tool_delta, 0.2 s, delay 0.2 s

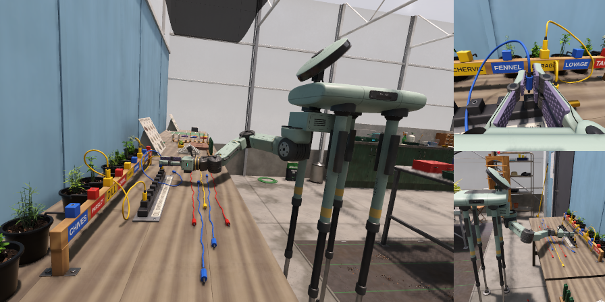R -284 252 1085, -100 3 0, 0 0 100, 12. Base. Camera 1174, 1 16 99, 100 -8 0

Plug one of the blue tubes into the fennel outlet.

R500500500500500500488 B500500500
